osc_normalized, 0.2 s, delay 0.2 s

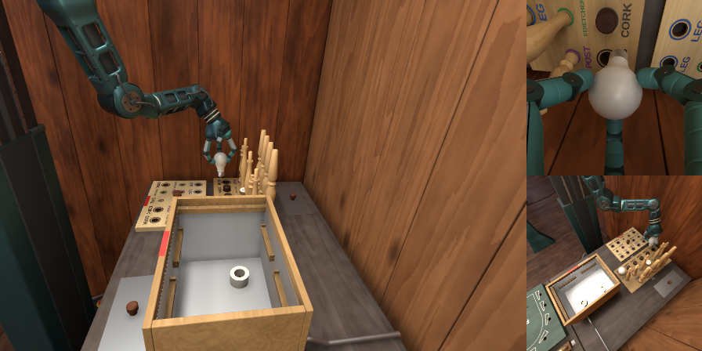R 407 302 149, 9 15 -98, -91 41 -2, 48, tips 0 -31 152, 28 16 152, -29 16 152. Base. Camera 436 -673 557, 13 89 -44, 99 -10 8

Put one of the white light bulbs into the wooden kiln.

[0.041, -0.299, 0.134, 0.005, 0.009, -0.074, 0.55, 0.000, 0.000, 0.000, 0.000, 0.000, 0.000, 0.000, 0.000, 0.000, 0.000, 0.000, 0.000]
